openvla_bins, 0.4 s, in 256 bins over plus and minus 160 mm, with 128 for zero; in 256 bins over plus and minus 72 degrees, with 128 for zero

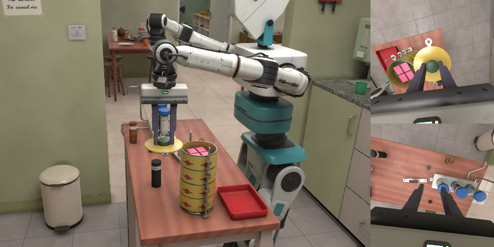R -117 -165 1506, -3 93 36, -27 -35 90, 50. L -63 48 1060, -3 93 35, -99 2 -13, 36. Base. Camera 682, 3 -93 -36

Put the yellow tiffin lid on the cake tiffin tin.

128 128 128 128 128 128 100 181 95 139 128 110 120 60 128 128 128
